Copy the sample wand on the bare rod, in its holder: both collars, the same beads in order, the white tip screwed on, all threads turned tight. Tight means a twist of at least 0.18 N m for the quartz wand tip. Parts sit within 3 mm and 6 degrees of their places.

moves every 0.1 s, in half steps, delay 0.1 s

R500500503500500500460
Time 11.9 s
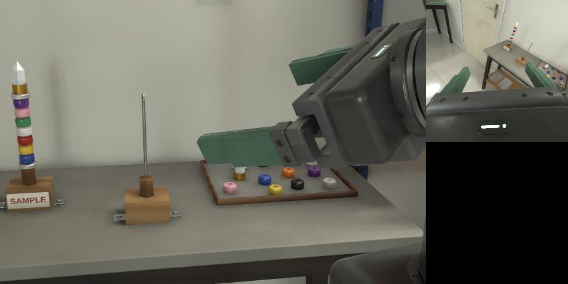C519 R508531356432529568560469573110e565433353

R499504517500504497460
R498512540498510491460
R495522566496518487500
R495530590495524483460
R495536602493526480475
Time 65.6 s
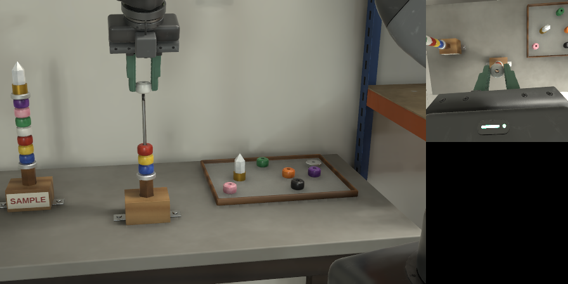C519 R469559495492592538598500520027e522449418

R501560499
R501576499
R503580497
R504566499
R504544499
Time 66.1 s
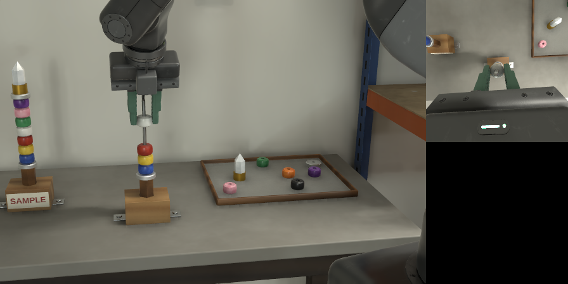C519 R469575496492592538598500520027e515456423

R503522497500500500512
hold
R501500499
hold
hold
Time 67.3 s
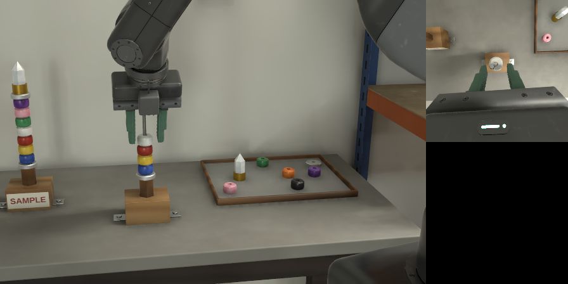C519 R470580491492592538598500520039e514456423

R590488510500512500500
R594502544500514500500
R587516567500514500500
R577526579500514500500
R566532586500516500500
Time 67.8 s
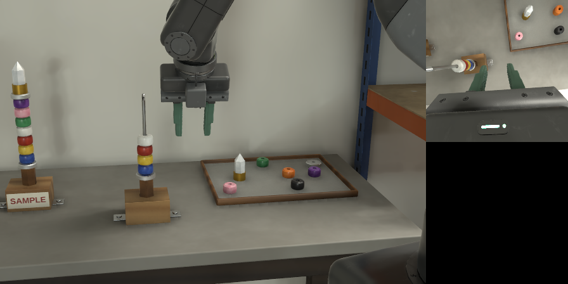C519 R493579496496592539600500509039e524452426

R559534589500518500500
R554536589500518500500
R549538590501518499500
R548540592501516499500
R546540590500516500500
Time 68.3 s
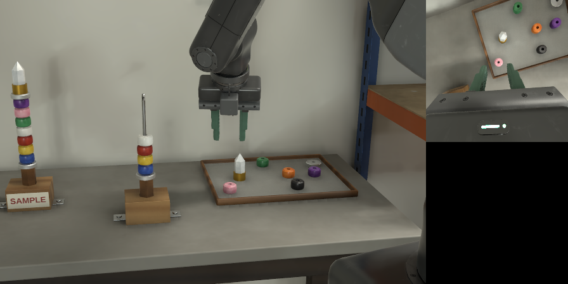C519 R509589520502592539600500493039e527463445

R545540591500516500500
R545540591501514499500
R545540591501514499500
R545540589501516501500
R537532571501512501500
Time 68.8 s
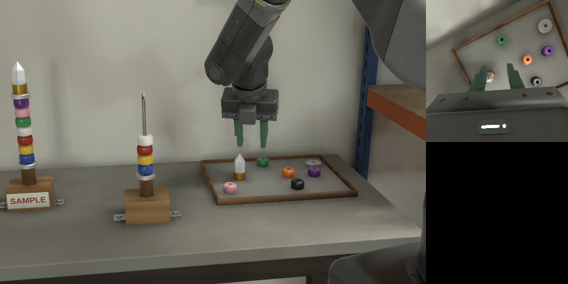C519 R521601546508592537598500479039e531480462

R527522551501508499500
R513510526
R504502507500502500500
hold
hold
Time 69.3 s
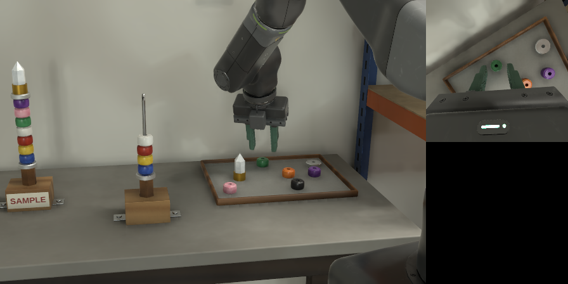C519 R528606558511592537596500472039e533490469

hold
hold
hold
R497498497
hold
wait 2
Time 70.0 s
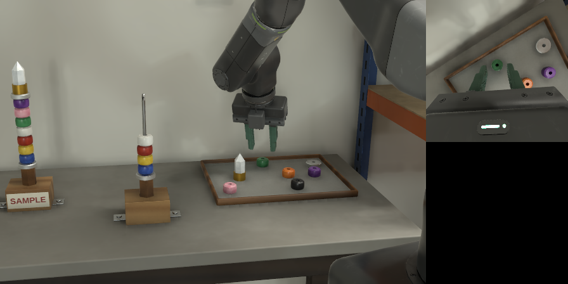C519 R527606558511592537596500472039e533490469

R501510501
R503524506
R504534507
R503536506
R501530504
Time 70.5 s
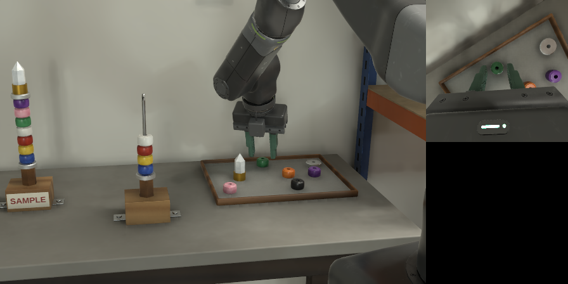C519 R528612559511592536596500472039e533494471

R503518503
hold
R500500497
R499498499501500499461
hold
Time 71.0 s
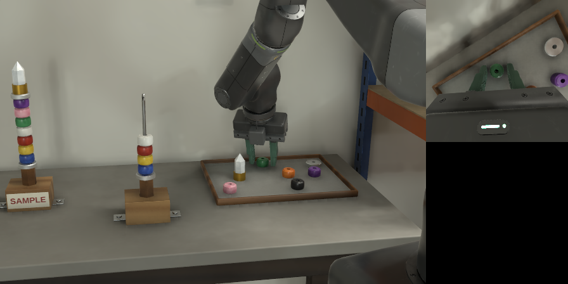C519 R528616560511592537596500472039e533498473

hold
hold
hold
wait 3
R499478493
R495456486
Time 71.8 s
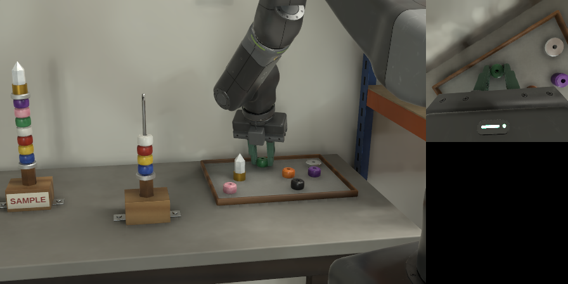C519 R528616560511592537596499472027e532498473

R483436469500496500500
R470426455499492501500
R458428441500490500500
R449438435500488500500
R445442433500486500500
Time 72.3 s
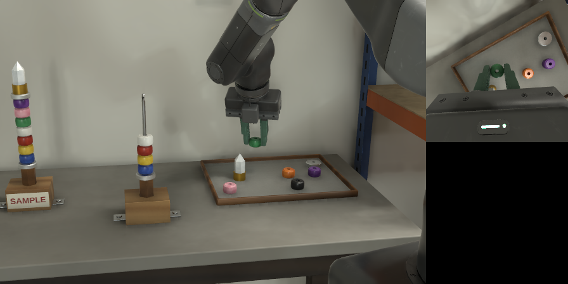C519 R521600551509592538597500477027e531482464

R445442433499486501500
R447442432499486501500
R447444432500486500500
R447444432500486500500
R447442432500486500500
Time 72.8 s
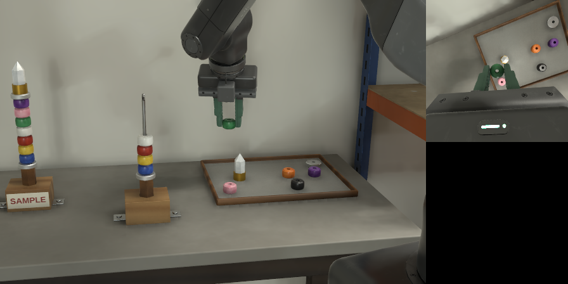C519 R506584533504592539599500490027e527466448

R448442434500486500500
R448442434500486500500
R447442432499486501500
R447444432499486501500
R445448431499484499500
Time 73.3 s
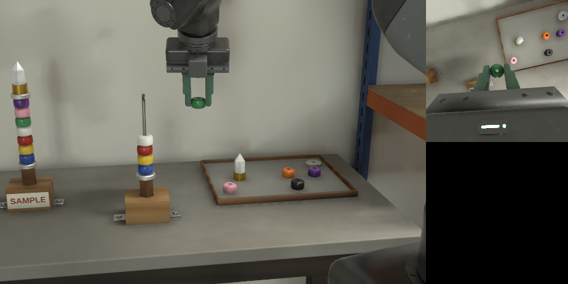C519 R491569515499592539600500503027e525454432

R443450431500484500500
R443458428500486500500
R444466426499488501500
R454480440499490501500
R468492456500492500500
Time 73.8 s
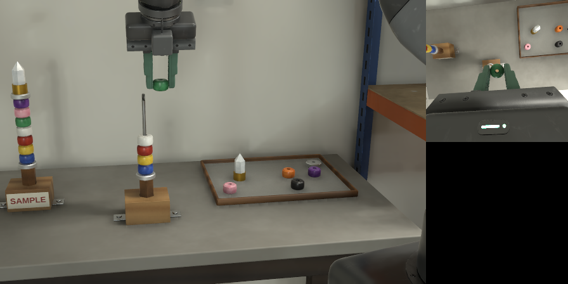C519 R475557496494592538599500517027e525447417

R484496477
hold
hold
hold
hold
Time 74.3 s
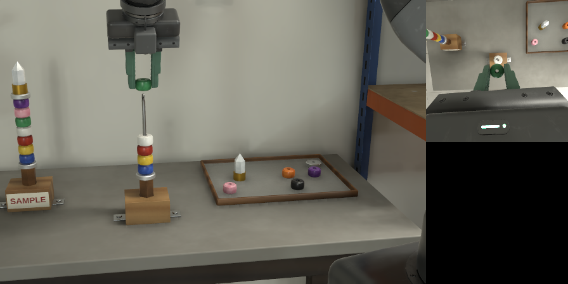C519 R470556490492592538598500520027e524446414

hold
R504498499
R506498500
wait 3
R499500511
R497502524
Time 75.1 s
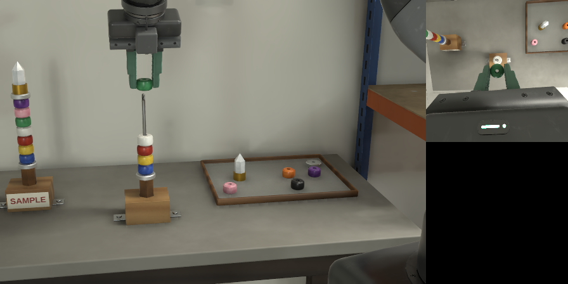C519 R470556491492592538598500520027e524446414

R497508524
R498512518
R498516510
R501520501
R503536497
